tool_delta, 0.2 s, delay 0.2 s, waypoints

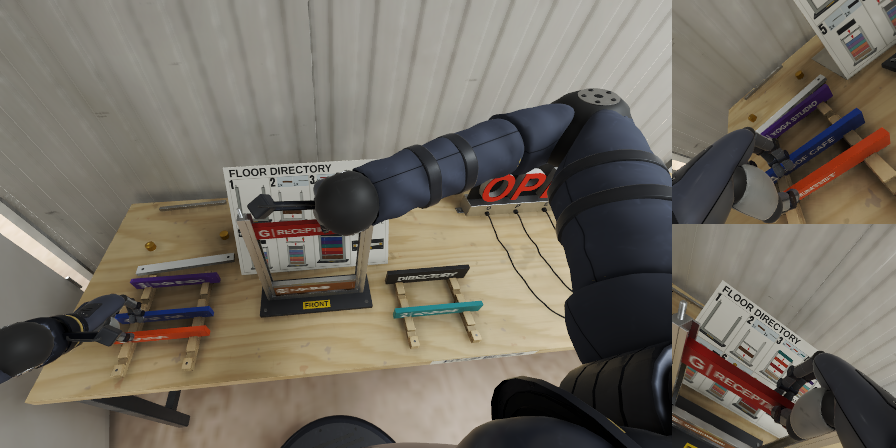R -21 404 354, -5 99 13, -8 -13 99, 6, tips 15 37 124, 24 58 125, 7 58 125, -9 34 65, -21 41 52. L -446 612 233, 0 100 0, 9 0 -100, 22, tips 15 -28 125, 24 -65 125, 6 -66 125, -10 -40 66, -21 -39 59. Base. Head -17 49. Camera 699, 0 76 66, 100 0 0

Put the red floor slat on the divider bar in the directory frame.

R496490578501502500494t504534483i497484492m498484491r500500500l500500501 L500500500500500500501t500500500i500500500m500500500r500500500l501500500 B500500500
